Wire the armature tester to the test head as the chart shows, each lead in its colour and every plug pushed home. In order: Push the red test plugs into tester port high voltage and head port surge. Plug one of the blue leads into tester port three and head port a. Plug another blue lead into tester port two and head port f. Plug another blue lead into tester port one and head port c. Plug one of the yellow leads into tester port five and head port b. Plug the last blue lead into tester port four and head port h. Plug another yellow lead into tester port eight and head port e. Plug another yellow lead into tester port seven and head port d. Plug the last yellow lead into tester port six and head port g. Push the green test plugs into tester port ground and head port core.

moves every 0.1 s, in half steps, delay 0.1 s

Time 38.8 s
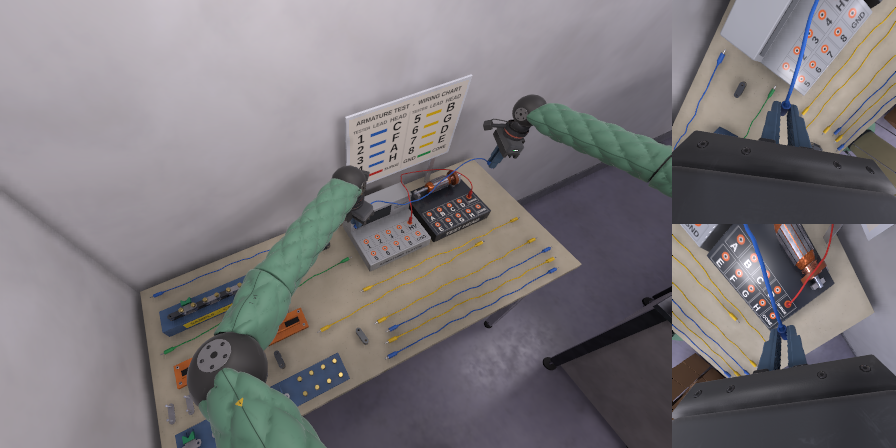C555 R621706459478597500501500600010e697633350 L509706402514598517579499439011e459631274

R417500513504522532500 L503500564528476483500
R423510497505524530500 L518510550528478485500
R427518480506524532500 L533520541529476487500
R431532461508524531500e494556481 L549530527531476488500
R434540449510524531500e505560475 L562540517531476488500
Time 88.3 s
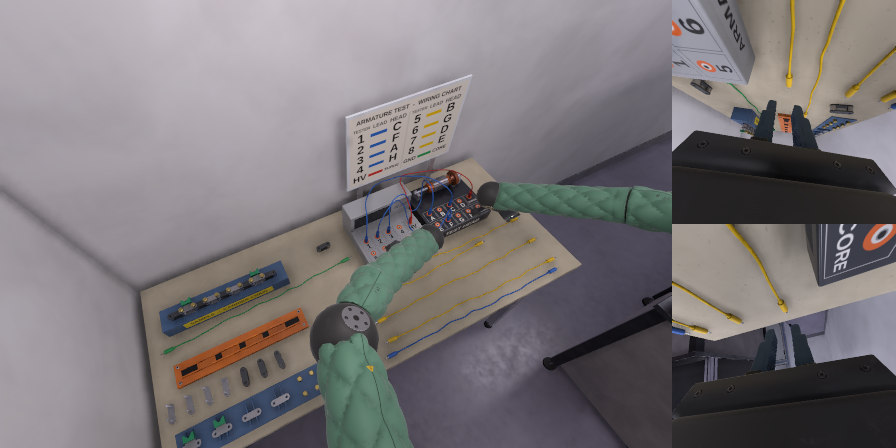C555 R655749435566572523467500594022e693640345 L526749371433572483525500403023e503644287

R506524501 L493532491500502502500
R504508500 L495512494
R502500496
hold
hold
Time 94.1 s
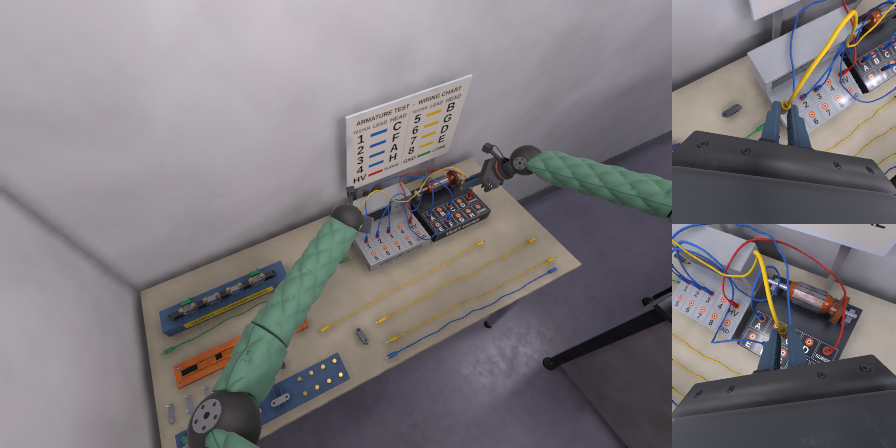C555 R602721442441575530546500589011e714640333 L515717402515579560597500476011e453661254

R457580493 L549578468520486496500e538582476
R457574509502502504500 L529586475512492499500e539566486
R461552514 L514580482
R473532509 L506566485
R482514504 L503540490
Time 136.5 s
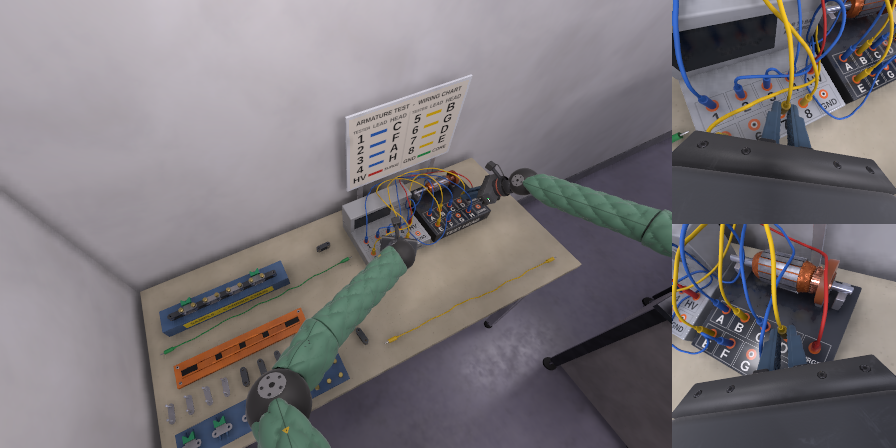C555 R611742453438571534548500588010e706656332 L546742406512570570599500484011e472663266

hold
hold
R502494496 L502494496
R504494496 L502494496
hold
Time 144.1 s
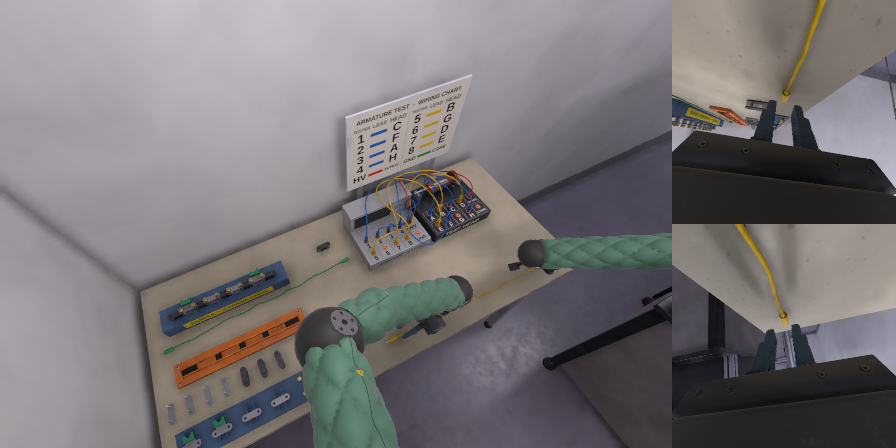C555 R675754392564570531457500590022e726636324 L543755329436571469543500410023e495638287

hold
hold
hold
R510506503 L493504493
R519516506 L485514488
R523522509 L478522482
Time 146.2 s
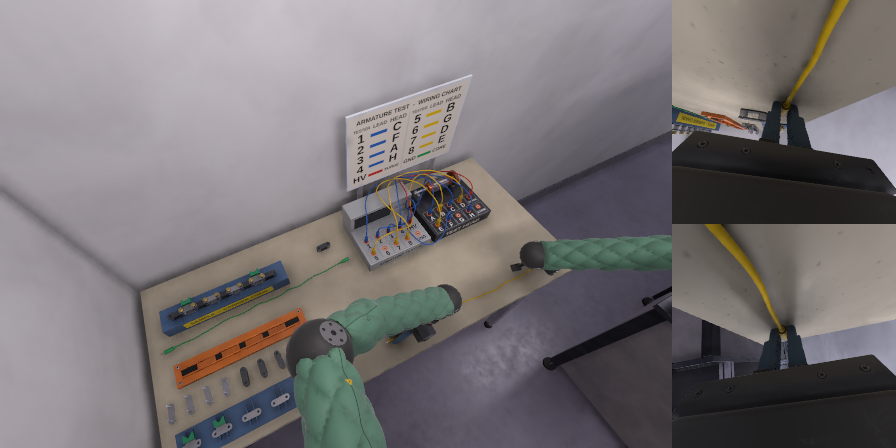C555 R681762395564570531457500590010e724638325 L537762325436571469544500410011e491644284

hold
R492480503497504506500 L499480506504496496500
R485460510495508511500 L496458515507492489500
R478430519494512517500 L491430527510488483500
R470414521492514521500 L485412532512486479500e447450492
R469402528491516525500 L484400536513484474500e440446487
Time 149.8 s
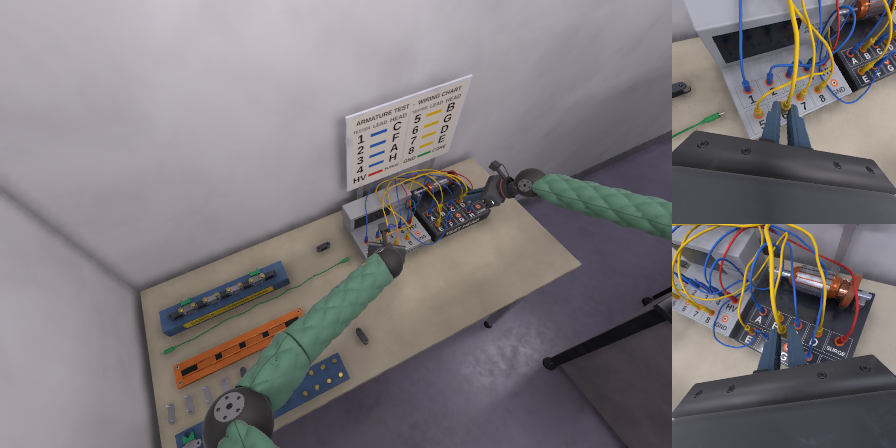C555 R606732438438570534548501588010e717647327 L535738396511571570599500485011e458660259

R504556485 L503522524e543512527
R501534490 L504508518e537502526
R499514494 L501502510
hold
R500498496
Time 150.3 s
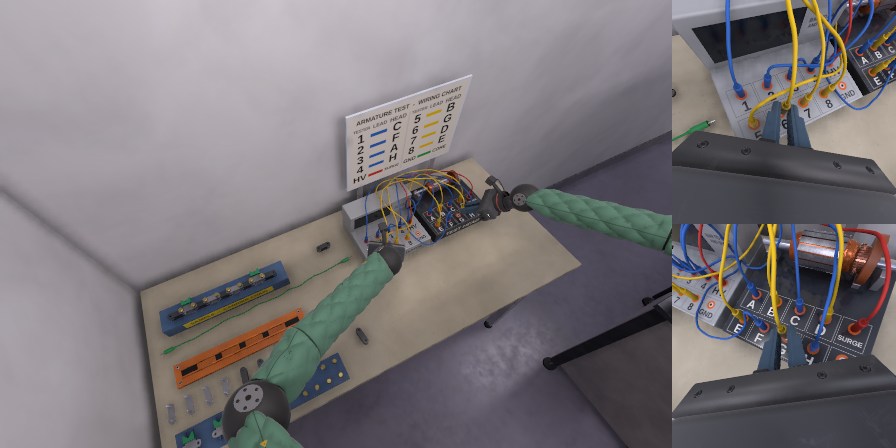C555 R607742436438570534548501588010e716651327 L536742401511571570599500484011e463662261

hold
hold
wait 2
R500494496
R502492496 L502494496
hold
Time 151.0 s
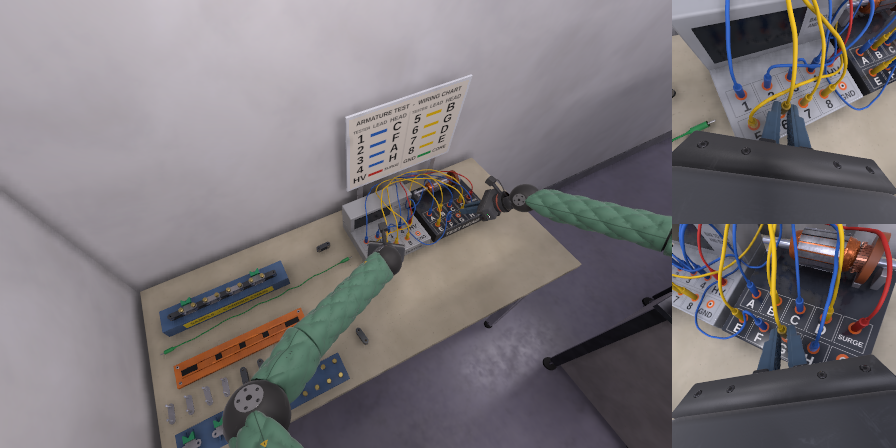C555 R607742436438571534548501588010e716651327 L536742401511571570599500484011e463662261

hold
L500498496
hold
R496498498 L500500498
R494502499 L498504500
R492508499 L498510500
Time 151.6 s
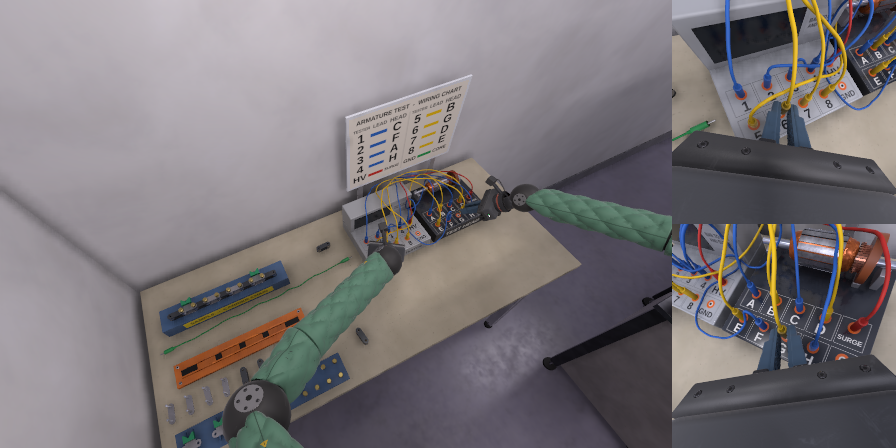C555 R607742436438571534548501588010e715652327 L536742401511571570599500484011e463662261

R496510498 L498512500
R498514496 L500514498
R500516496 L500518496
R500520496 L499522494
R500526498 L500530496
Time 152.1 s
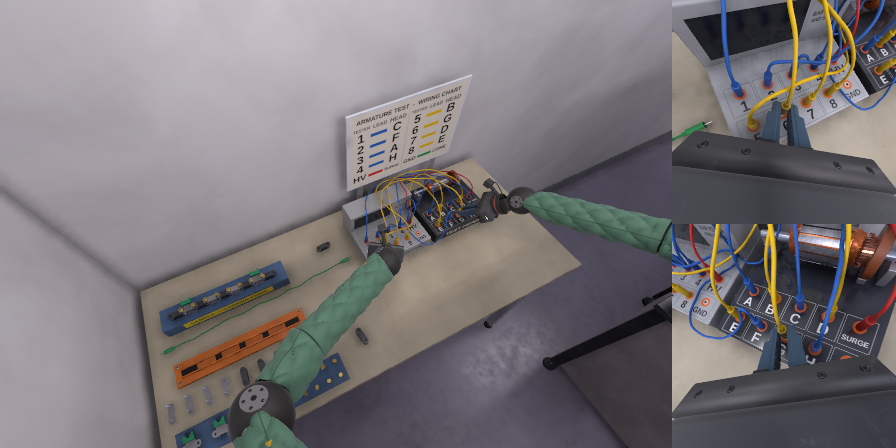C555 R606746437438570534548500588010e713655327 L535746402511571570599500484011e465665261

R498528498 L500530496
R498532498 L500534498
R498530498 L500530498e524504517
Le520498518
R498516498 L500518498
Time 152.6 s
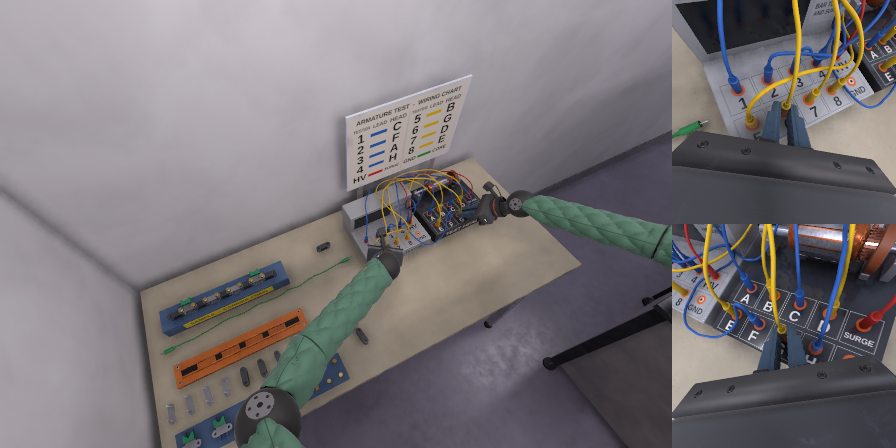C555 R606748437437569535549500587010e712658326 L535748401511569572599500484011e467666261

R498500498 L500502496
R498492498 L500494496
hold
R500490496
hold
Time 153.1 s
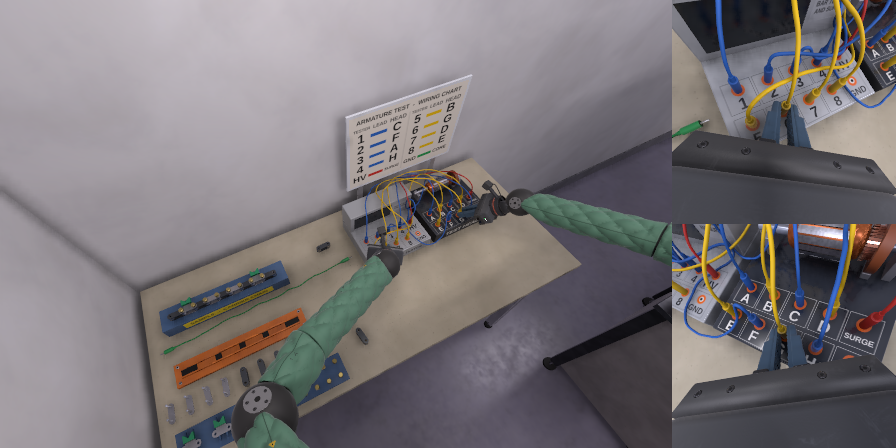C555 R606748437437571533548501588010e713656326 L535748402511571570599500484011e466665261

hold
R500490496502500500512 L500494496502500500512
hold
hold
R500494496
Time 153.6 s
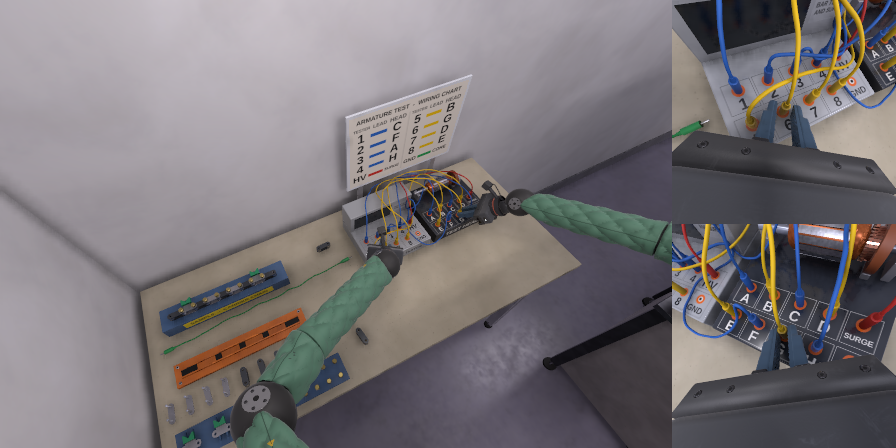C555 R606747437438570534548500588022e713655326 L535747402511570570599500484023e465665261

hold
hold
hold
hold
hold
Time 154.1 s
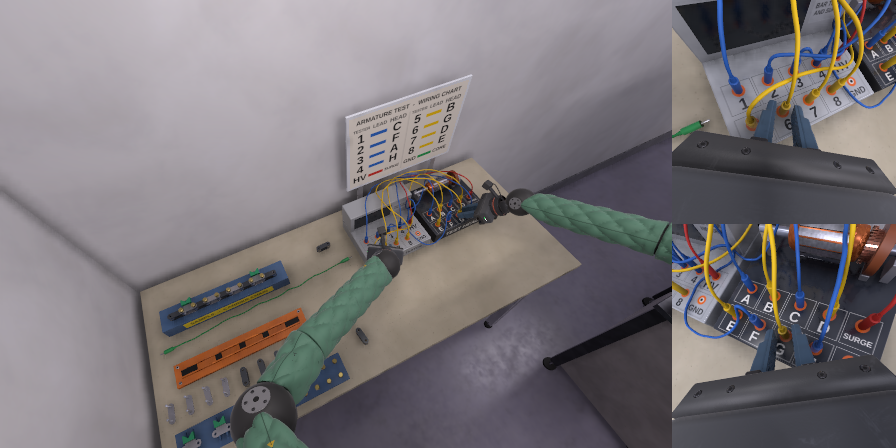C555 R606747437438570534548500588022e713656326 L535748402511570570599500484023e465665261

R507484493 L498482486
R517470488e504490502 L497468474
R530452481e518474500 L494450460496502500500
R538440476498498498500 L494436448492504501500
R547432473495494492500 L489422439484512504500e452422505
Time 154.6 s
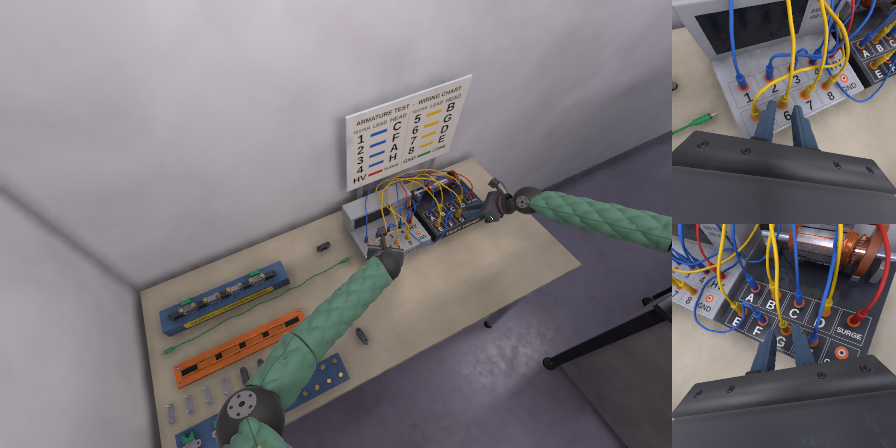C555 R612739434438571534548500588022e720648325 L534739395512572568599500483023e457660258

R551428468492490485500 L486422433474518505500e453398515
R544428459492484479500 L473430441469522508500e462388520
R528436448489482475500 L462450448467524508500e476406519
R503448439489480473500 L449464459469524510500e486424516
R480462432489480471500 L440474465469524510500
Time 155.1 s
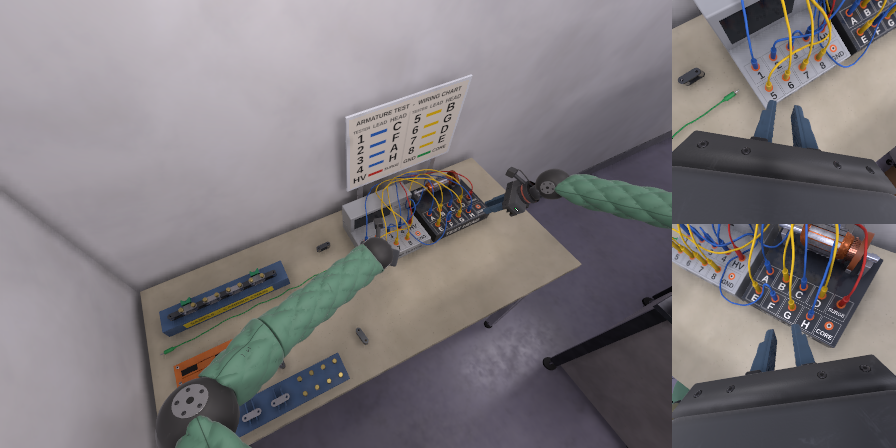C555 R620724423449583520536500593022e729633323 L527724381516587546594501466023e445636259

R461470426491480471500 L432482467467524512500
R449476423491480471500 L426486470467524514500
R441482426491480471500 L427488474470524516500
R438484431492480469500 L427490474472524517500e514476519
R431488437494480468500 L427490474472524517500
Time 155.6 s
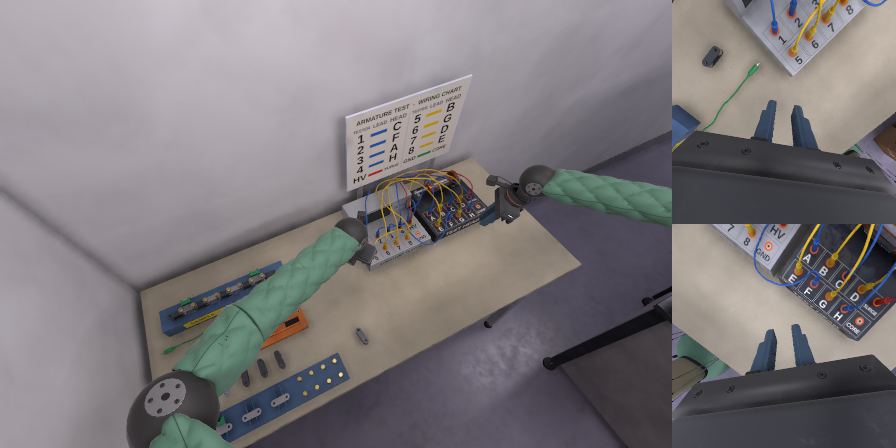C555 R608718405470595506520500598022e723634327 L508722374512598518584500446023e443626259

R425490442497480470500 L425490474472524519500
R420492447497480470500 L427490474474524521500
R418492453497480470500e401538553 L427490474474522521500e525482527
R415494457499482472500e393536554 L424492472476522523500e527482527
R413496460501482472500e385536551 L420490473477524525500e525484527
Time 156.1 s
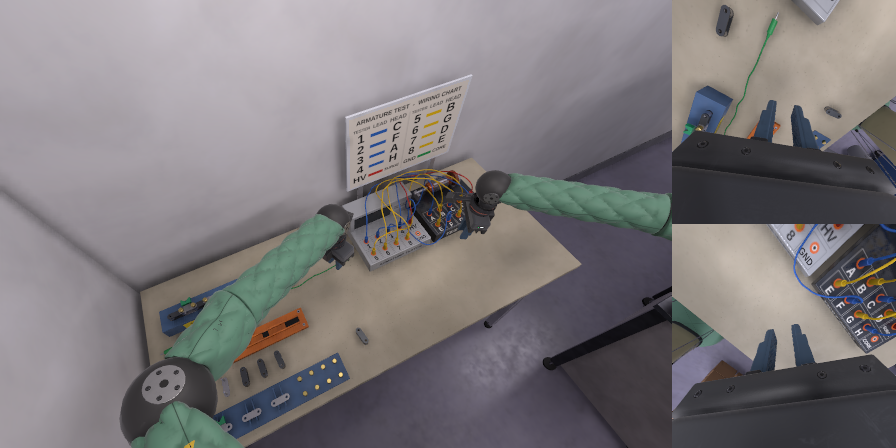C555 R587717393495600500502500600022e704642339 L489720369495600494571500430023e444618262

R413498461501482472500e381536548 L416492469479524525500e523490522
R413498463501482472500 L408494466479522525500e518492518
R411498464503482473500 L399496459481522526500e509494511
R413498463503482473500 L394500456483520524500e502498504
R411498464505482473500 L390504452486518522500e493498495
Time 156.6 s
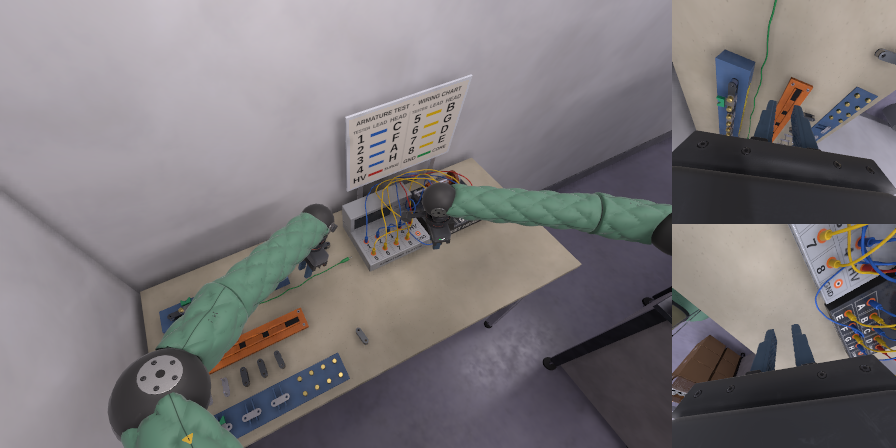C555 R565718384519598502486500599022e676648349 L465720360471594480556500417023e443612262

R412496466505482473500 L392504452490514517500e487502487
R410498466507482473500 L394508450492512515500e482506480
R412500470507484473500e360494522 L398510449493508511500e483514478
R411502476507484475500e354458527 L400512451495508511500e481514476
R409504482507484477500e346432525 L400512449495508511500e479514476
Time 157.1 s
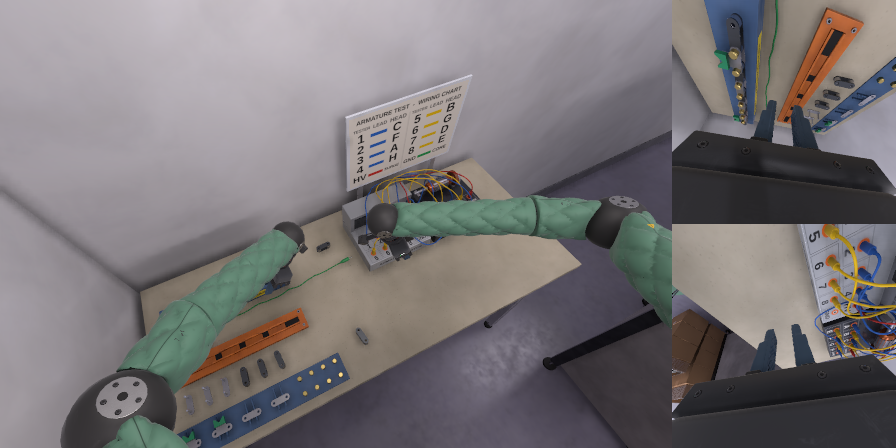C555 R542719377541590512471501596022e644646356 L437723348458588477547500412023e434610253

R409504492508484479500e342440512 L400510451495508511500e480514480
R407508498508484479500e339456498 L396510449495506509500e481516476
R408512506510486481500e343470485 L398510451495508509500e478534468
R409514512510488483500e348490473 L398512449495508511500e475546459
R410518520508488485500e357510460 L400514449497508510500e478542466
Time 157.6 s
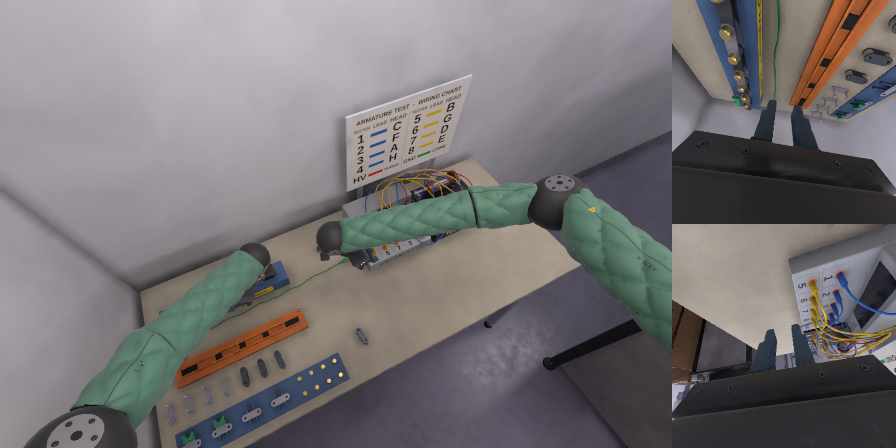C555 R518722378555580524459500591022e607634356 L410727336449583476541499409023e425612242

R412522526507488487500e362522451 L402514451497506510500e487530477
R417528532507490487500 L402516455497506508500e492530483
R423536533507490489500 L405524456497506508500e491554475
R437552531505492491500 L409532458499504506500e494568479
R451568532506494495500 L411546460498504504500e503568490
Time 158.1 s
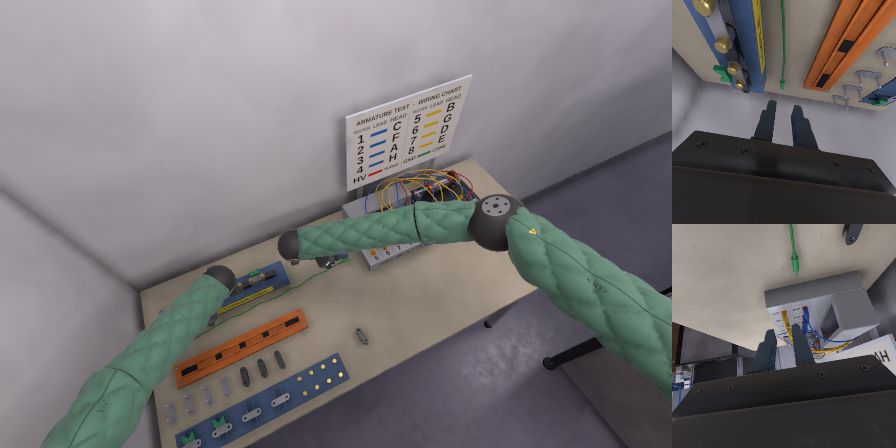C555 R496731386561572533452501588022e577639344 L384733325442578477536500407023e419618231

R477578527504496498500 L420554469e515564508
R497578523 L437562475
R512576515 L460562480500500502500
R519566510 L474560485
R517546504 L487546489
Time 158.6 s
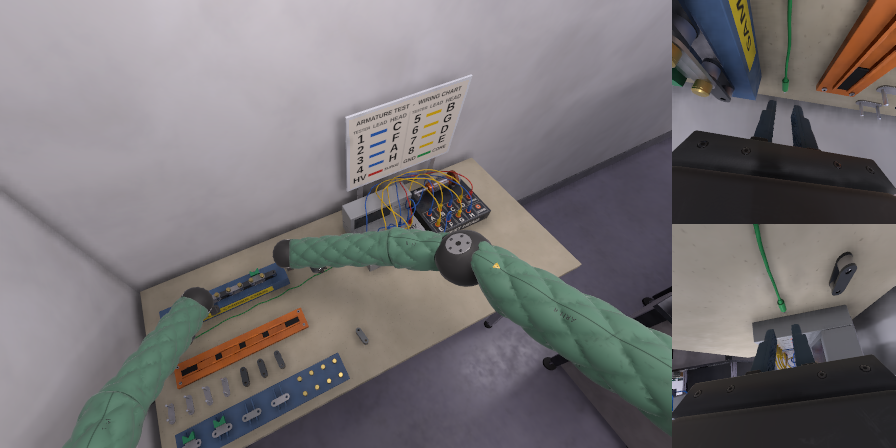C555 R493750392562570535451500587022e566651333 L368750319441578477536500407023e420630230

R512528503 L493528493
R506512499 L500510498
L502500498
hold
hold
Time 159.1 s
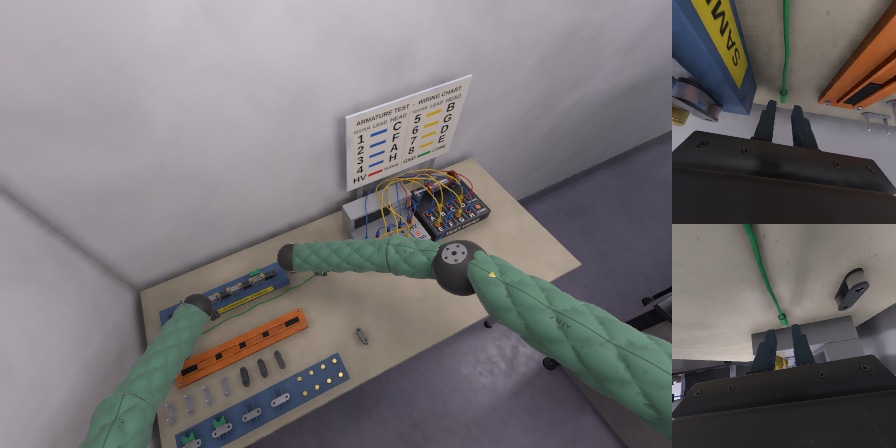C555 R494754392562570535450500587022e566654331 L367754318441578478535500406023e421634230

R506496497 L504496500
hold
L504496500
L506494501
hold
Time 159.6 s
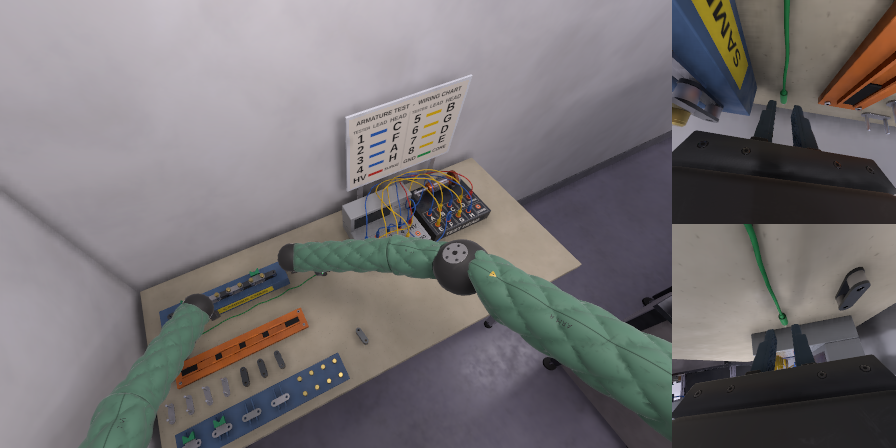C555 R494754393562570535450500587022e566654331 L367754319441578478535500406023e422634230

hold
hold
R512506501 L493506495500496500500
R521516506 L485516492500494500500
R527524511498500500500 L481524490500492500500
R527524511 L479522490500492500500
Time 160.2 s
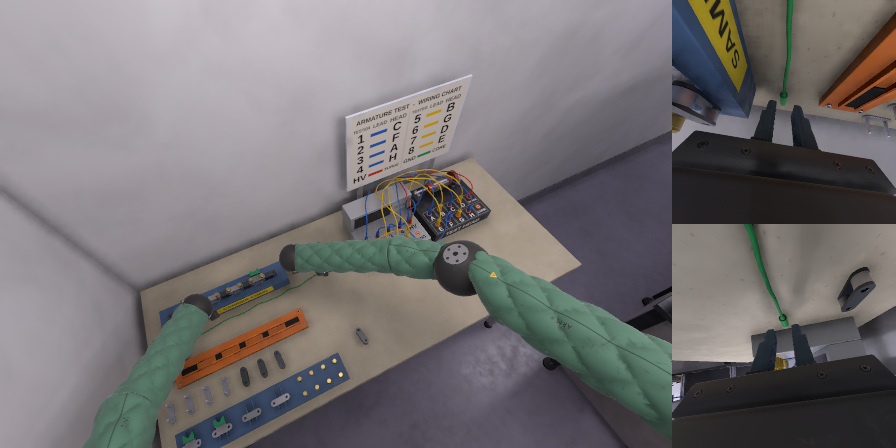C555 R496757393562570535450500587022e567656331 L365757318442578476538500408023e423637232

R525520509 L483522488
R517514504 L489514491
R512506501 L495506494
R510504497 L500502496
hold
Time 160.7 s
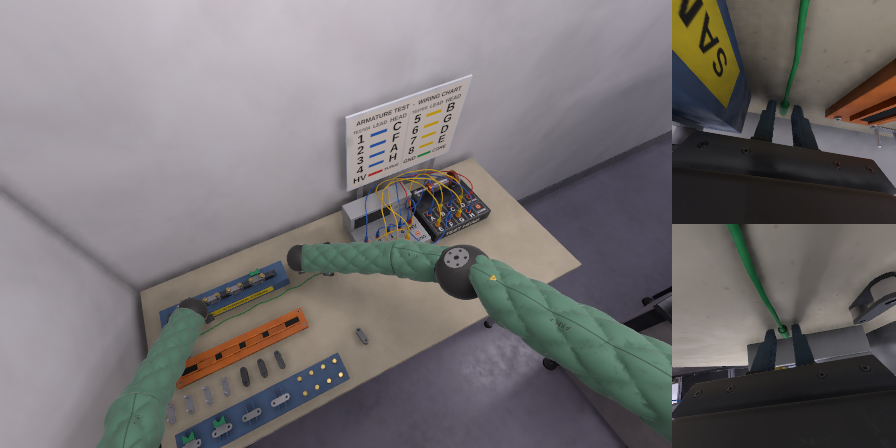C555 R500762395562571535450501587022e568658330 L361762316443578474541500409023e425642232

hold
hold
R506498497500500500478 L502498498500500502478
hold
hold
